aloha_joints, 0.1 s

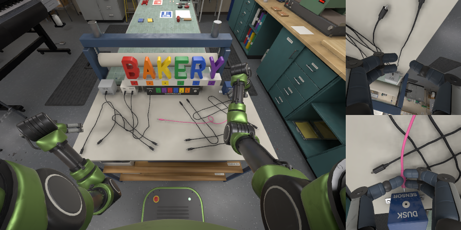R joints 12 42 68 -35 -98 -113, 685 -402 35, 0 7 -100, -4 100 7, 0, tips 0 -8 126, 12 9 130, -12 9 130. L joints 43 7 134 -11 -104 -121, 424 487 104, 48 -12 -87, -10 98 -19, 21, tips 0 20 130, 12 -18 131, -12 -18 131. Torso joints 515. Base. Head 0 55. Camera 106 0 690, 57 0 -82, 0 -100 0
[0.749, 0.122, 2.340, -0.191, -1.811, -2.103, 0.16, 0.000, 0.020, 0.130, 0.012, -0.018, 0.131, -0.012, -0.018, 0.131, 0.208, 0.731, 1.186, -0.615, -1.709, -1.969, 0.00, 0.000, -0.008, 0.126, 0.012, 0.009, 0.130, -0.012, 0.009, 0.130, 0.515, 0.000, 0.000, 0.000, -0.001, 0.960]

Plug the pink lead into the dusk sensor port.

[0.749, 0.122, 2.340, -0.192, -1.811, -2.103, 0.16, 0.000, 0.020, 0.130, 0.012, -0.018, 0.131, -0.012, -0.019, 0.131, 0.203, 0.752, 1.148, -0.614, -1.696, -1.944, 0.00, 0.000, 0.007, 0.114, 0.012, -0.006, 0.120, -0.012, -0.008, 0.119, 0.515, 0.000, 0.000, 0.000, -0.001, 0.960]
